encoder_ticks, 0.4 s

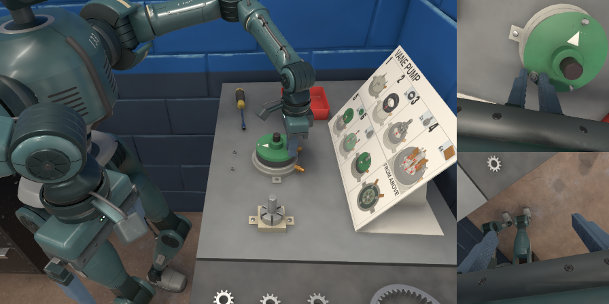R joints -25 128 31 116 -59 76 -139, 385 -288 244, 0 0 -100, 0 -100 0, 110. L joints 101 35 -118 83 103 -69 68, 530 207 78, 1 -1 -100, -41 91 -1, 17. Torso joints 427. Base. Camera 639 -440 636, -31 69 -66, 93 37 -6
1759,3508,2403,3367,1380,2910,463,110,3200,2447,705,2997,3215,1260,2824,17,427,0,0,2048

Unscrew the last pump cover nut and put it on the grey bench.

1758,3509,2403,3368,1379,2909,464,110,3176,2456,741,2996,3189,1240,2221,17,428,0,0,2048
